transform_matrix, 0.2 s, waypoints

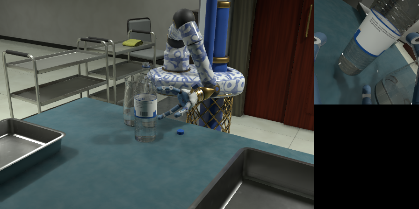R 243 500 122, 92 36 -14, 38 -92 10, 137, tips 0 -77 147, 66 38 148, -66 38 148. Camera 560 1709 587, -21 -92 -34, -98 22 2
matrix: 0.092 0.379 0.921 0.243 0.146 -0.920 0.364 0.500 0.985 0.101 -0.140 0.122; gripper: 0.137; thumb: 0.000 -0.077 0.147; index: 0.066 0.038 0.148; middle: -0.066 0.038 0.148

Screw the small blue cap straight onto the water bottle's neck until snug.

matrix: 0.147 0.523 0.839 0.220 0.322 -0.828 0.459 0.506 0.935 0.202 -0.290 0.116; gripper: 0.120; thumb: 0.000 -0.067 0.147; index: 0.058 0.033 0.147; middle: -0.058 0.033 0.147
